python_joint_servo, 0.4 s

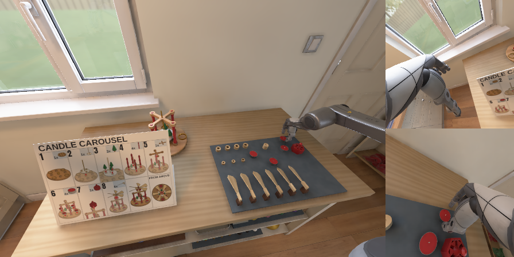R joints 31 81 -43 74 -109 40 -152, 629 -605 826, 2 -1 -100, 94 -34 2, 30, tips 13 19 134, 16 83 136, 7 47 80, -10 43 71. L joints 61 123 -37 129 100 -71 51, 455 480 1227, 0 -1 -100, -97 -26 0, 104, tips 9 10 133, 25 -112 135, 6 -113 135, -11 -113 131. Torso joints 681. Base. Camera 137 -14 1388, 74 -12 -66, -16 -99 0
right.servo_j([0.544, 1.416, -0.746, 1.292, -1.902, 0.703, -2.657])
right.gripper.move(0.030)
right.move_thumb(0.013, 0.019, 0.134)
right.move_index(0.016, 0.083, 0.136)
right.move_middle(0.007, 0.047, 0.080)
right.move_ring(-0.010, 0.043, 0.071)
left.servo_j([1.073, 2.148, -0.641, 2.258, 1.739, -1.231, 0.895])
left.gripper.move(0.104)
left.move_thumb(0.009, 0.010, 0.133)
left.move_index(0.025, -0.112, 0.135)
left.move_middle(0.006, -0.113, 0.135)
left.move_ring(-0.011, -0.113, 0.131)
torso.move(0.681)
base.move(0.000, 0.000, 0.000)

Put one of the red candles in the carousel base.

right.servo_j([0.537, 1.392, -0.754, 1.273, -1.920, 0.682, -2.654])
right.move_ring(-0.010, 0.044, 0.070)
